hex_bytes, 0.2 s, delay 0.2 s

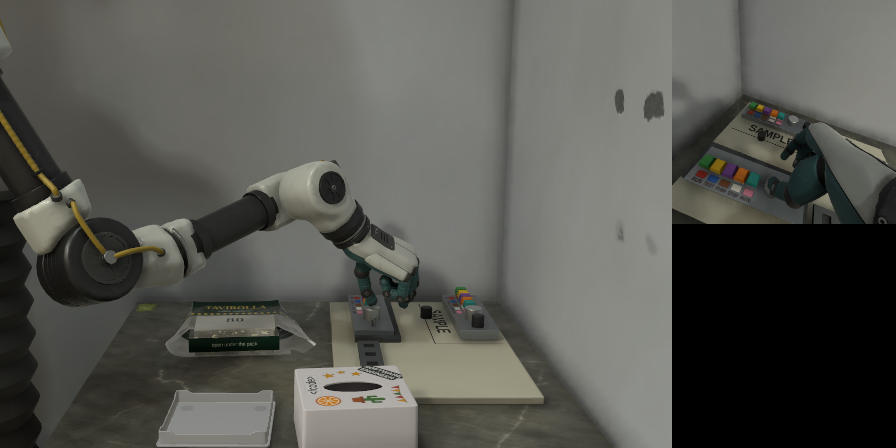R 79 355 1222, 0 92 38, 100 0 -1, 17, tips 19 25 124, 15 70 125, 6 43 74, -10 40 66, -21 39 59. Camera 411, 0 19 98, 100 -1 0

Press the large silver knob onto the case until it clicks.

80A8057F7800800801CF37F37F6800800800800800800800800800800800800800
